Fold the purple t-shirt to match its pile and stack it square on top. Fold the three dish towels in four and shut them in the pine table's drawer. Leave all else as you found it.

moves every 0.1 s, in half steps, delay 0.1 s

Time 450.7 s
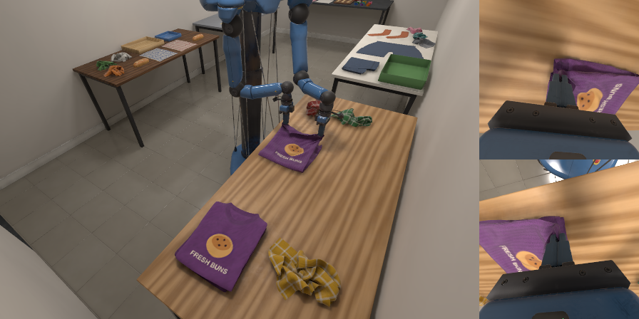C543 R568727576504599489557507582005e491682610 L615727543499599489443490418003e595676627

R489500486 L487500485 B495509500
R487500482 L487500482 B494510500
R486498479 L488498480 B493511500
R485498477 L485498477 B493512500
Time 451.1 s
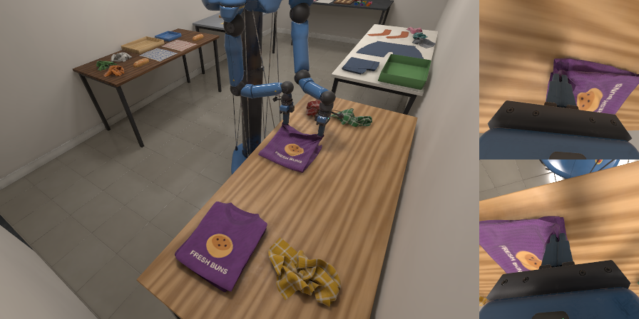C543 R568727576504599489557507582005e493682615 L615727543499599489443490418003e598674627

R483500476 L482500478 B493513500
R483500476 L483498476 B493513501
R483500476 L483498476 B493513501
R483500476 L483500476 B492513500
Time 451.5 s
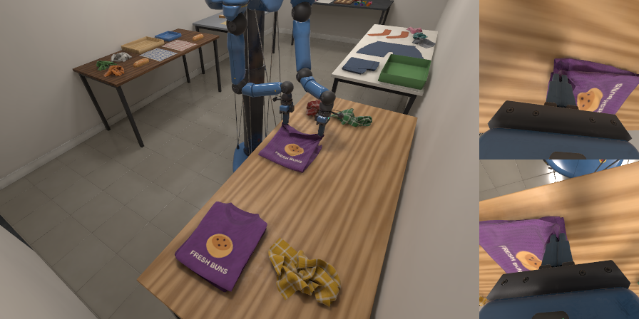C543 R568727576504599489557507582005e496682619 L615727543499599489443490418003e600672628

R483500476 L483500476 B492513500
R484498478 L484498478 B493512500
R486498479 L486498479 B494511500
R488500480 L488500480 B495509500
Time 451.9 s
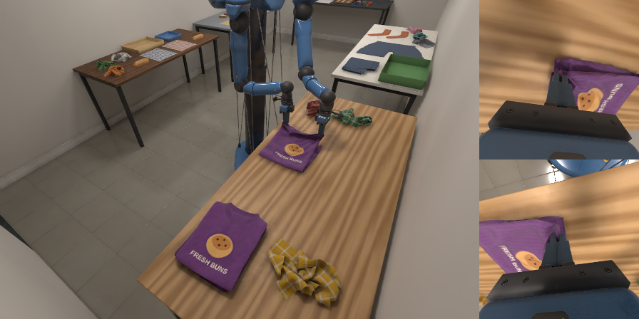C543 R568727576504599489557507582005e500682626 L615727543499599488443490418003e603669629

R490500484 L491500482 B495508500
R491500487 L491500487 B496507500
R492500489 L492498489 B497506500
B498504500
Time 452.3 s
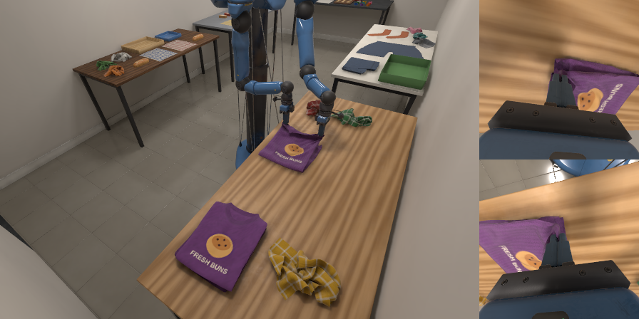C543 R568727576504599489557507582005e501682629 L615727543498599489443490418003e605668629

R498498499 L498500499
L498500499
R498500499
hold
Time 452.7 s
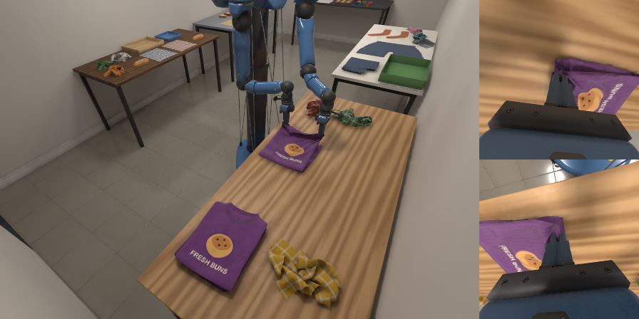C543 R568727576504599489557507582005e502682630 L615727543498599488443489418003e605668629

R500500500
hold
hold
hold
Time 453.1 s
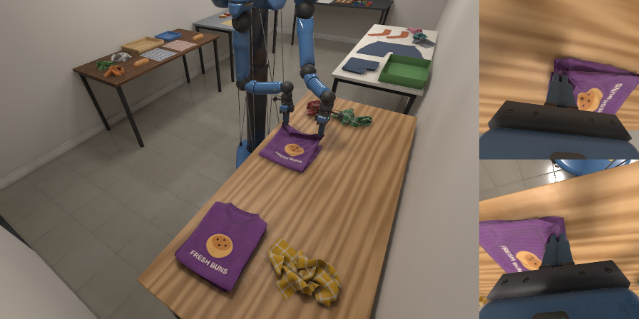C543 R568727576504599489557507582005e502682630 L615727543499599488443490418003e605668629

hold
R500502500494500504500 L500502500496500504500
R501504503487500507500 L502504501489500508500
R503508504483500512500 L503506504483498512500
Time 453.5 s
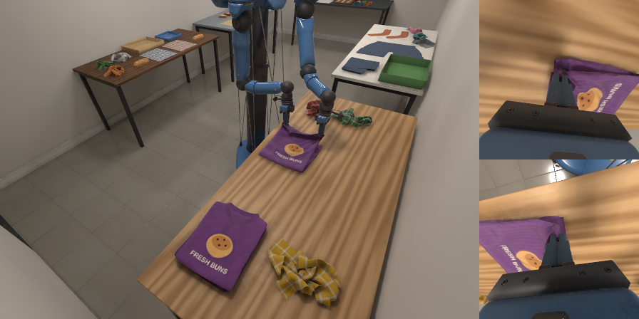C543 R568727576503599487557509582005e502682630 L615727543497599487444488418003e605668630

R503510504478500516500 L503508504478498516500
R504510504477502515500 L503512504478498518500
R504512504475502514500 L504514504478498518500
R502514505475500514500 L504514504478500516500
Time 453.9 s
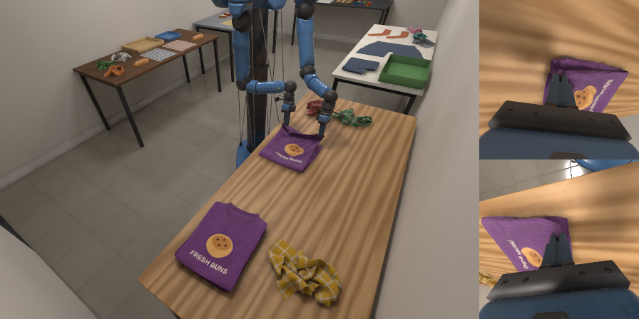C543 R569730577492595469555530578005e502682630 L615730544485594471448467421003e607673640

R502514505477500515500 L504514504478500516500
R504516506477500515500 L504516506478498518500
R504516509477502515500 L505516507478500518500
R504518509476502517500 L507518508479500519500
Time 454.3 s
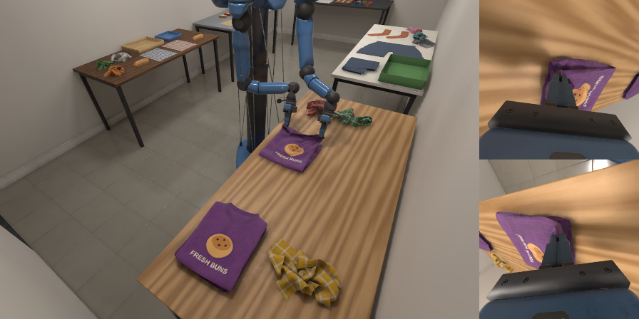C543 R569733578482587454551548571005e504682629 L616733545475587457453450427003e608676646

R504520509476502517500 L507520508479500519500
R504522509478502516500 L505522507479500519500
R505522507479500514500 L504524506480500517500
R502520505484500510500 L502520505485500512500
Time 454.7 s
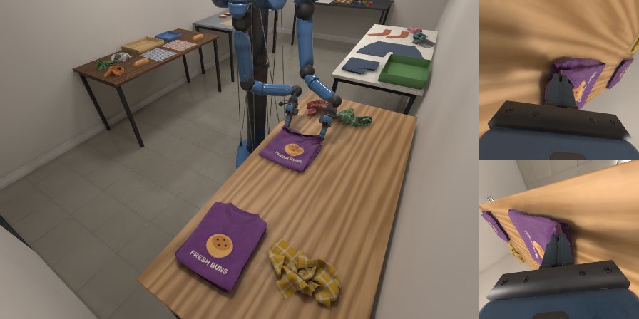C543 R570737580471574440544566560005e510682628 L618737546463574444461433436003e610677652

R501514503490500506500 L501514503490500506500
L502506501495500502500
hold
L499500502
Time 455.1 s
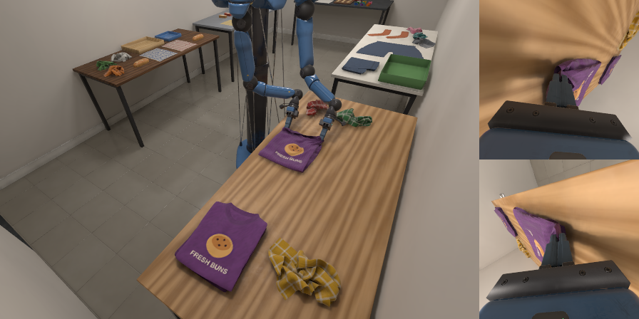C543 R571740581467567433540574554005e513681628 L618741547459567438465426442003e610678653

hold
hold
hold
hold
R501502503498500499500 L503500504
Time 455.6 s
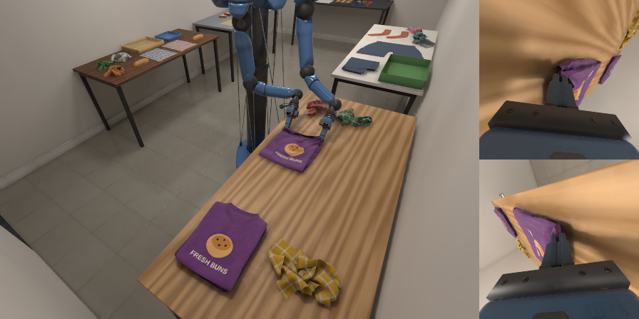C543 R571740581467567433540574554005e513681628 L618741547459567438465426442003e610678653

L504502506499498502500
R501500503 L504502504
L502500501
hold
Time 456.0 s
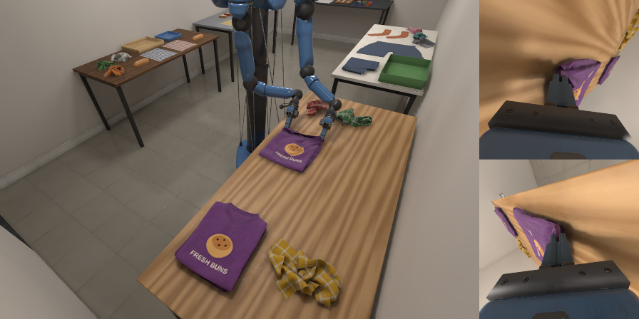C543 R571741581467566433541574553005e513681628 L619741548459567438467425442003e610678654

hold
hold
R500500500500502500509 L499500502500500500511
hold
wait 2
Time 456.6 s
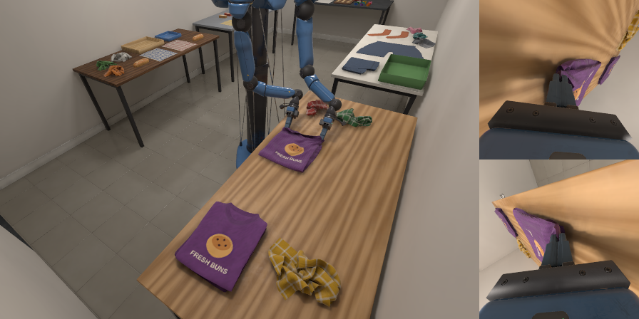C543 R571741581467567433541574553005e514681628 L619741548459567438466426442003e610678654

hold
hold
L500498500
hold
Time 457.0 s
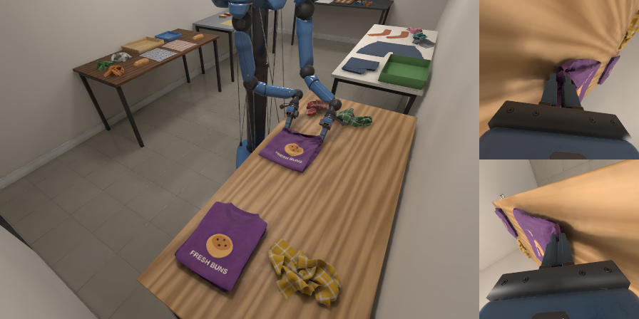C543 R571741581467567433541574553007e514681628 L619741548459567438466426442014e610678654

hold
L500500500
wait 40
R500500500500500500506 L500500500500500500506
hold
hold
hold
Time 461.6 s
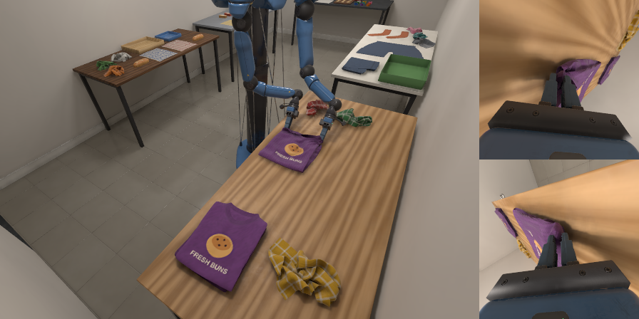C543 R571741581467567433541574553018e514681628 L619741548459567438466425442018e610678654

R500498500500500500507 L500498500500500500506
hold
hold
hold
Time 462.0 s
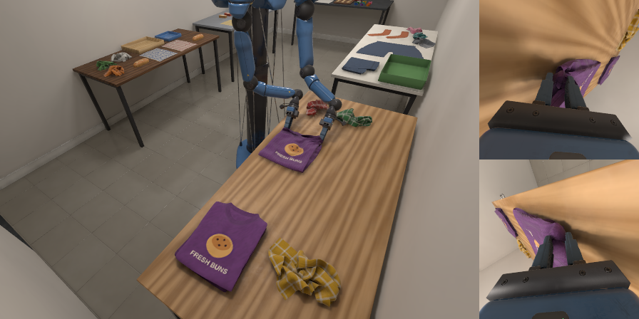C543 R571741581467567433541574553027e514681628 L619741548459567438466425442026e610678654

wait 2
L506500510
L512498520502500501500
L510498516
hold
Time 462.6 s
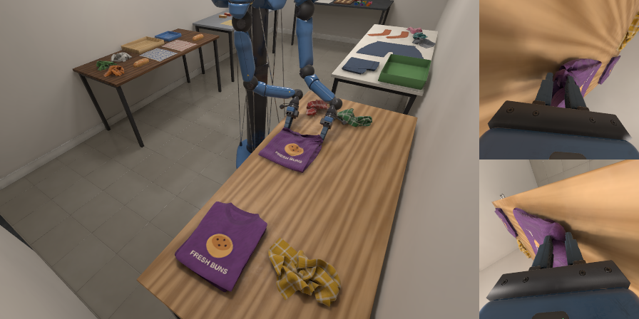C543 R571741581467567433541574553027e514681628 L621741551458567438467426442026e610678655

hold
hold
hold
hold
hold
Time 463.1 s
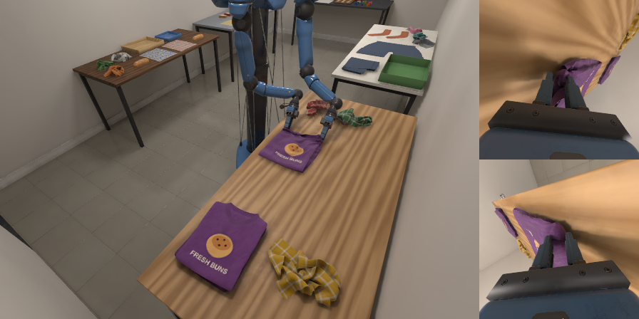C543 R571741581467567433541574553027e514681628 L621741551458567438467426442026e610678655

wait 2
B498503500
B494510500
B488520500
B484527500
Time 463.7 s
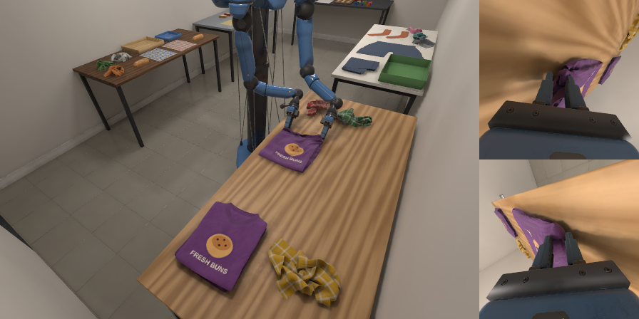C543 R573741584467567434541574554027e516681633 L623741554459567439466426441026e613678660

B483528500
B485523500
B491514499
hold
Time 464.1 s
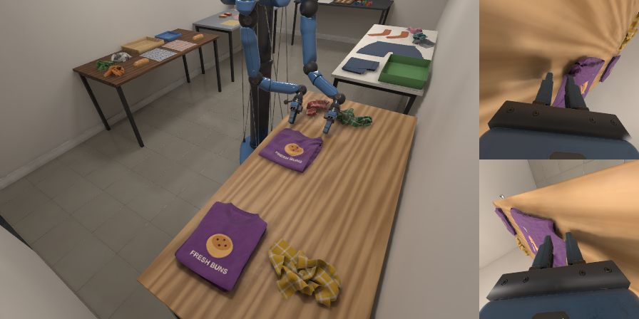C543 R581740597466566433541575553027e523681643 L631740567458566438467425442026e619678670

hold
hold
hold
R504498506
